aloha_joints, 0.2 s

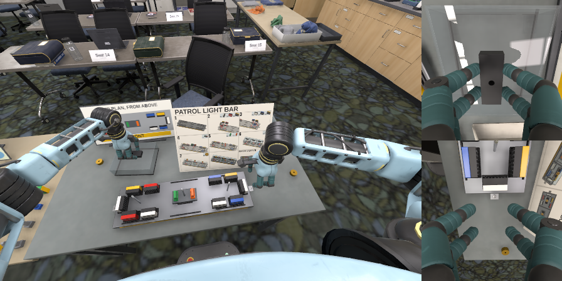R joints 54 67 -75 132 68 -86 65, 342 -216 1001, 0 0 -100, 100 -1 0, 41, tips 19 -28 131, 19 29 131, -19 28 131, -19 -28 131. L joints 61 38 -73 64 -110 79 17, 562 285 932, 0 0 -100, 99 -13 0, 24, tips 19 20 130, 19 -21 130, -19 -20 130, -19 20 130. Torso joints 838. Base. Camera 129 -11 1531, 60 -9 -79, -15 -99 0
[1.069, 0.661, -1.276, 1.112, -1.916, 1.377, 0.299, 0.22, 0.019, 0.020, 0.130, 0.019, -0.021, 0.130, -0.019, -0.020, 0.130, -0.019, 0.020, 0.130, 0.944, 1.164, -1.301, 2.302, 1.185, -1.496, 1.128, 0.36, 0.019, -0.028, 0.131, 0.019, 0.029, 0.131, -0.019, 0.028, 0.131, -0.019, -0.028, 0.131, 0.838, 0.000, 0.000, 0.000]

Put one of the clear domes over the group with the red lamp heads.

[1.087, 0.797, -1.251, 1.386, -1.894, 1.475, 0.440, 0.09, 0.019, 0.007, 0.125, 0.019, 0.000, 0.121, -0.019, -0.001, 0.122, -0.019, -0.001, 0.122, 0.943, 1.167, -1.301, 2.307, 1.183, -1.495, 1.131, 0.36, 0.019, -0.028, 0.131, 0.019, 0.028, 0.131, -0.019, 0.028, 0.131, -0.019, -0.027, 0.131, 0.838, 0.000, 0.000, 0.000]
